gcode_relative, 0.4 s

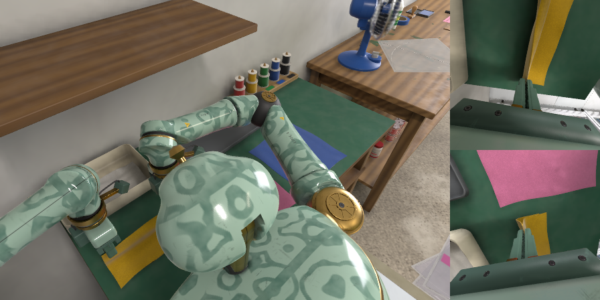R 475 -69 860, -10 0 -100, -100 -1 10, 3. L 473 117 859, -8 0 -100, -100 0 8, 3. Base. Camera 59 143 1480, 53 -49 -69, -68 -73 0

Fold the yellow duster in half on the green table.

T1 G91 G1 X22.1 Y0.6 Z-23.3 A0.0 B0.0 C0.0 S3.7
T2 G91 G1 X21.6 Y-0.8 Z-21.6 A0.0 B0.0 C0.0 S3.8
